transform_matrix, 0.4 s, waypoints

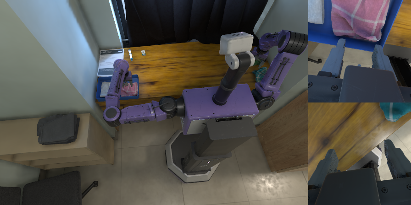R 438 -409 168, 0 -1 -100, -57 -82 1, 84. L 381 496 132, 0 0 -100, 0 -100 0, 50. Base. Camera -342 318 1179, 47 0 -88, -8 -100 -4
right matrix: 0.818 -0.575 -0.004 0.438 -0.575 -0.818 -0.006 -0.409 0.000 0.007 -1.000 0.168; gripper: 0.084
left matrix: 1.000 -0.001 0.000 0.381 -0.001 -1.000 -0.004 0.496 0.000 0.004 -1.000 0.132; gripper: 0.050
base: 0.000 0.000 0.000

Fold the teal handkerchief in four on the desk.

right matrix: 0.818 -0.575 0.000 0.397 -0.575 -0.818 0.004 -0.477 -0.002 -0.004 -1.000 0.082; gripper: 0.058
left matrix: 0.887 -0.402 0.225 0.415 -0.388 -0.916 -0.104 0.423 0.248 0.005 -0.969 0.165
